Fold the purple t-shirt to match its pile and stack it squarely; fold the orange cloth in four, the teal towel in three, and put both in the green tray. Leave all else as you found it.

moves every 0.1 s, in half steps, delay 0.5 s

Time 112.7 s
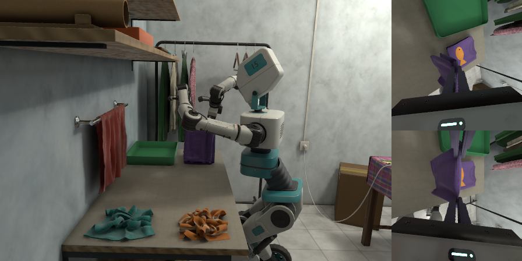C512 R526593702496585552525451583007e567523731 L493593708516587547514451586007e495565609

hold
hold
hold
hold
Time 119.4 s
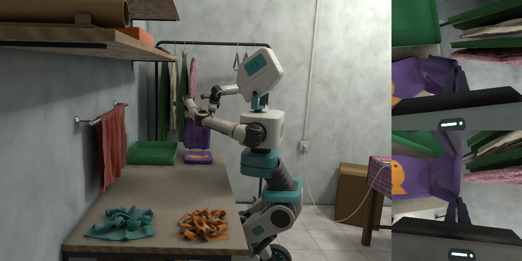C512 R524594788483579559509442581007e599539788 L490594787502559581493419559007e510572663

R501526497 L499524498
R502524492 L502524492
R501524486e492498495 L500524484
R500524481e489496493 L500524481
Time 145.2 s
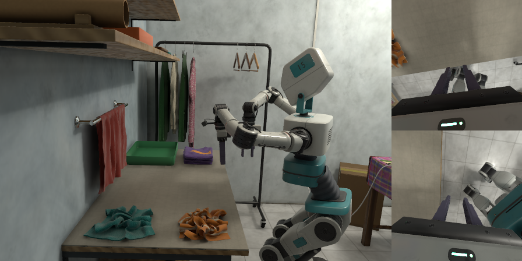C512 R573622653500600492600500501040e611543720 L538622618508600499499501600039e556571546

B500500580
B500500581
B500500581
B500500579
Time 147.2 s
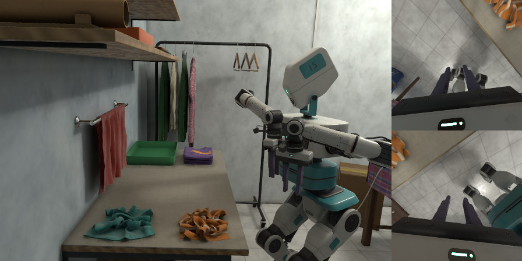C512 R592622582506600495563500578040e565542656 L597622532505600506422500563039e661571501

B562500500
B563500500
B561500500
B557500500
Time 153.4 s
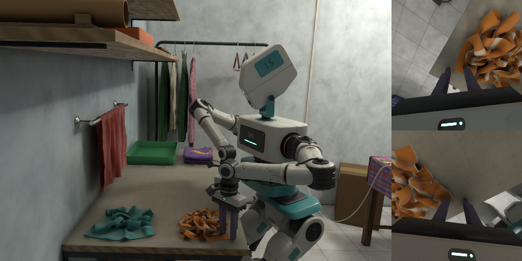C512 R539659563504600496565501576041e505553623 L533658511504600504433500575039e598583476

R501488502
R494490490
R484496482
R484504482
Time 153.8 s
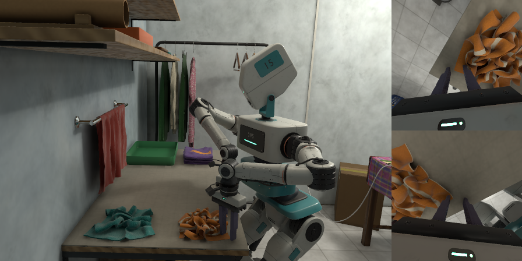C512 R540659564504600496565501576041e505553623 L533658511504600504433500575039e598583476

R489506486
hold
hold
hold
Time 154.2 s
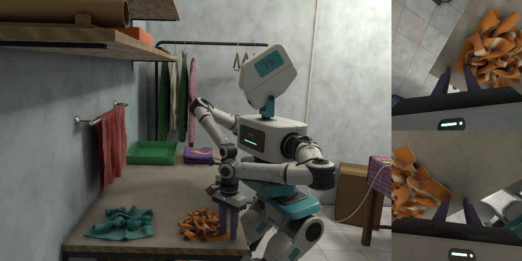C512 R539657563504600496565500576040e505552623 L533658511504600504433500575039e598583476

R495502496498500501500 L499502503501500502500
R487504487496500505500 L498504504504500502500
R488508484496500505500 L498508504505500504500
R494512490 L498514501
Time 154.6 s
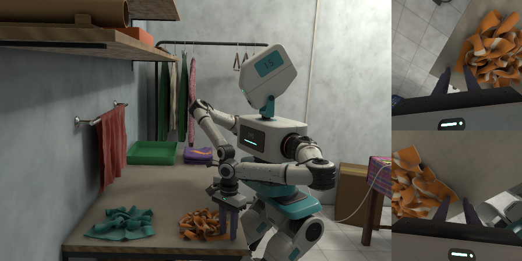C512 R537658561504600497565500576040e505554622 L533658511504600504433500575039e598583476

R498514497 L498514501
hold
R499510498 L500508500
R499508498 L500506500
R499506498
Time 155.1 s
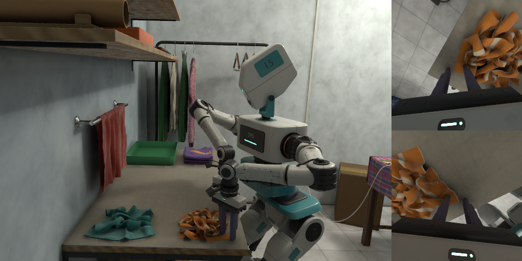C512 R535659559502600495565503576040e506555621 L533659512501600506433497575039e600583476

R499504498 L500504500
hold
hold
R497504499497500499493 L500504500502500499493
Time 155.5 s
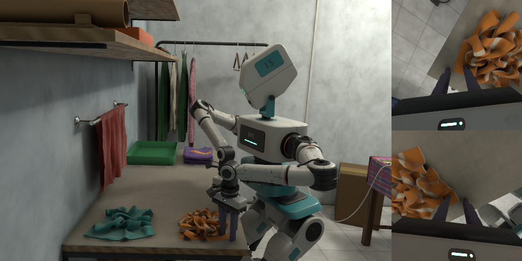C512 R535659559502600495565503576040e506555621 L533659512501600505433497575040e599584476

hold
hold
hold
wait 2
R500504500500500500493 L498506501500500500493
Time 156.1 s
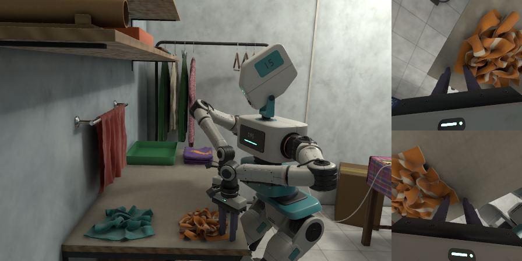C512 R535659559502600494565503576039e505555621 L533659512502600506433497574040e599584476

hold
R500504500
hold
R500506500
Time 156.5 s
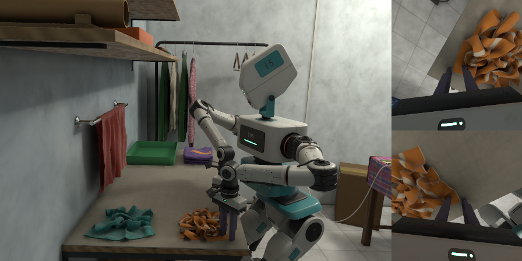C512 R535659558502600494565503576033e505555621 L533659512502600506433497574033e599584476

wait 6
L500504500
hold
R500504500 L500506500
hold
hold
R500506500
hold
R500506500500500500493 L500504500500500500493
hold
L500506500
L500506500502500499504
L502506499502500499507
L503506498499500498500
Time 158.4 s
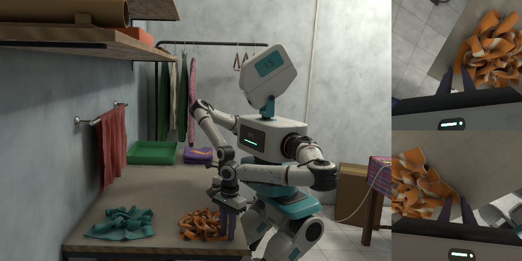C512 R535659558502600494565504576026e506554621 L533659512501600506433497574026e599584476

hold
hold
R501508502
hold
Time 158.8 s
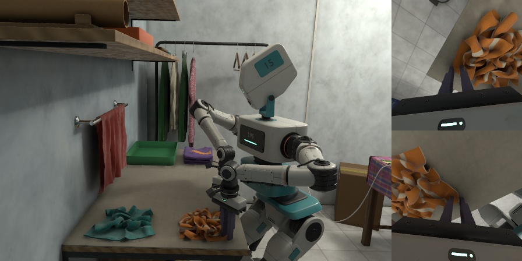C512 R535659558501600494565504576019e506554621 L532659512501600507433496574019e600584476

hold
L503508498
hold
hold
L503506498
hold
hold
R501506502
L503508498
R501508502
L503506498
hold
hold
L503508498
hold
hold
L503506498
hold
hold
L503508498
R501506502
L503506498
R501508502
hold
hold
L503508498
hold
hold
hold
L503506498
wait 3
L503508498
hold
hold
L503506498
hold
hold
R501506502
R501506502502500499493 L503508498501500497504
R501508502
R501508502502500499493 L503506498
hold
R502508503501500497497 L503508498499500498508
hold
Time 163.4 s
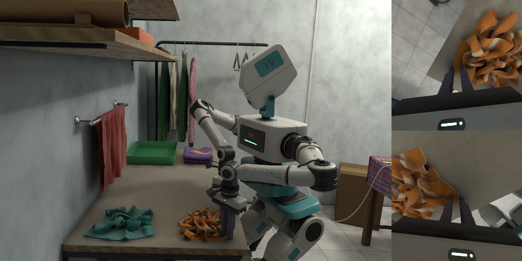C512 R535659558501600494565504576019e506554621 L533659512501600506433496574019e599584476

R503508505502500499495 L503506498499500498490
R503508505502500499495 L503506498499500498494
L503508501501500497495
R503506505 L503506501
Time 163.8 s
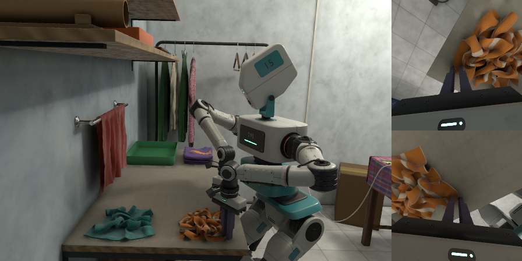C512 R534659558501600494565504576013e506554621 L533659512501600507434496575014e599584476

hold
hold
R502508503
hold
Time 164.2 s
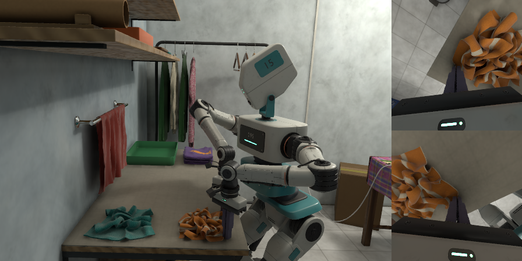C512 R534659558501600493565505576003e506554621 L533659512501600506434496575003e600584476

hold
R502506503
hold
L503508501
hold
L503506501
hold
hold
hold
hold
hold
hold
hold
hold
L503508501
hold
L503506501
R502508503
hold
R502506503
hold
hold
hold
hold
hold
hold
hold
hold
hold
L503508501
hold
L503506501
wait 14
R503502505 L503502501500498500500
R503496505502498499500 L503496501
R501486506501498502500 L503486501498498501500
R500476507499498503500 L500476500498498501500
R497468511500496504500 L500468500499496503500
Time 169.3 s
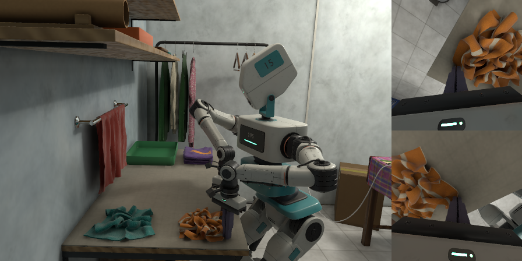C512 R534659558501600493565504576003e506554621 L533659512501600506434496575002e599584476

R496464512500496504500 L498464501498496504500
R496458512500496504500 L498458501498494504500
R493454516500494504500 L499454503499494505500
R491450517500494504500 L499450503499494505500
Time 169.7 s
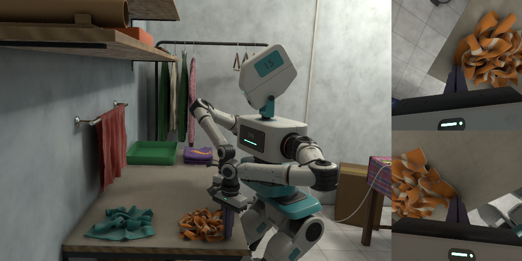C512 R535657559500600494564505577002e506553622 L533657512500600506433496574002e600583476

R491448520500496504500 L499450503498494504500
R489450521501496506500 L499450503498494504500
R487450522501494506500 L498448504499494505500
R486448523499494505500 L497448507499494505500
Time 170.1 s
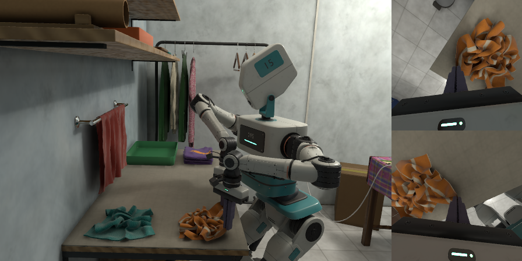C512 R534647562497600493561507579002e506546627 L533647512496600504430494571002e602580475

R480448526499494505500 L495448508499494505500
R475446529501494506500 L494446513498494504500e489474504
R471446529501496506500 L491444517498494504500e489468504
R466446532500496504500 L489446521499494505500e483476506
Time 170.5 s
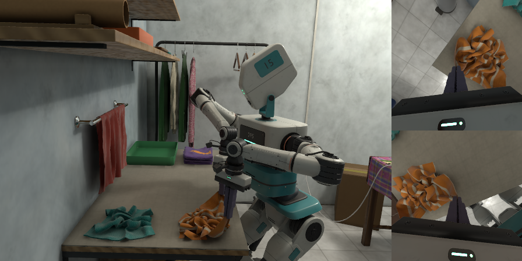C512 R531636566493600493557510582002e507540634 L532636513492600502427493568002e603577475

R462444534500494504500 L488446523499492505500e483476506
R461444535500494507500 L489446525499492505500e477474509
R461446535500494507500 L489444528497494507500
R459446536501496506500 L487446529497494507500
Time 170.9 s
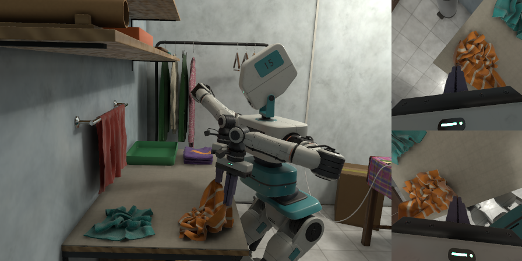C512 R526624573489599492553512584002e507534644 L531624515488599500424491564002e602572476

R458448535501496506500 L487448529498494504500
R461448533501494506500 L486448527498494504500
R466448532501494506500 L486448527499494505500
R467450531500496507500 L490450527499494505500
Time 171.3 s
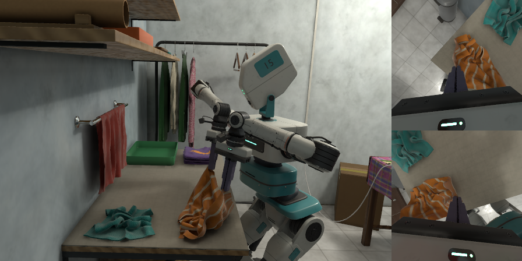C512 R518612580485598491549515586002e507532657 L529612521484599498421488561002e597566478

R469452530500496507500 L489452525499494505500
R473454528500494507500 L488454523499494505500
R474454527500494504500 L488454523497494507500e486464520
R474454527500496504500 L489454525497494507500e493456523
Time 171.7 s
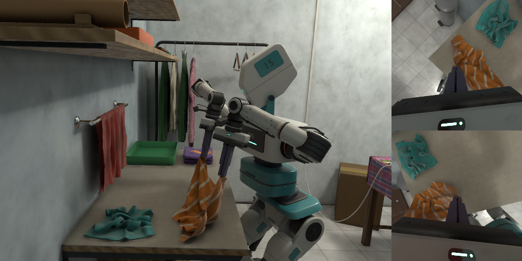C512 R510602587482598491545517588002e507531665 L526602526481598496419487558002e592562481

R474454530500496507500 L488456526499494505500e497452525
R475456529500494507500 L488456526499494505500
R476458526500494507500 L489456525499494505500
R476458526501496506500 L489458525499494505500e494462529
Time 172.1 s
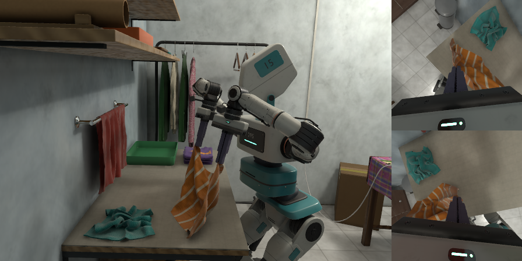C512 R503590594477597489540519589002e509530675 L523590532476597493417484554002e586553486

R478458525501496506500 L488458526497494507500e502454531
R479458524499494505500 L488460526497492507500e498460532
R479462524499494505500 L489462525499494505500
R480466521501496506500 L490466522499494505500
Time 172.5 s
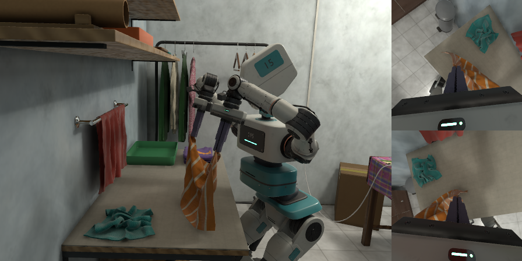C512 R498580600473596488536522591002e511530682 L521580538473596490416481550002e584544491

R485470518501496506500 L491470520499496505500e499472526
R488474514 L491476517499496505500e507470526
R489480513499498503500 L493478516e506476522
R492484510499498503500 L495484510499498503500e502484515
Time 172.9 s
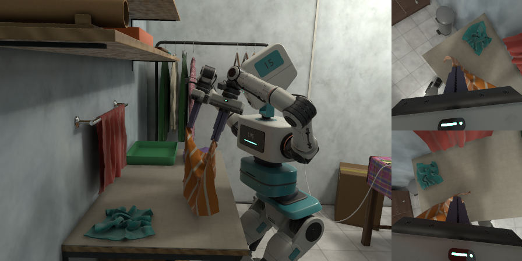C512 R493572605470594486532523592002e512530685 L519573543470594487414479547002e584537497

R494488506 L497490507
R498494504501500502500 L498494504
L498498501500498500500
hold
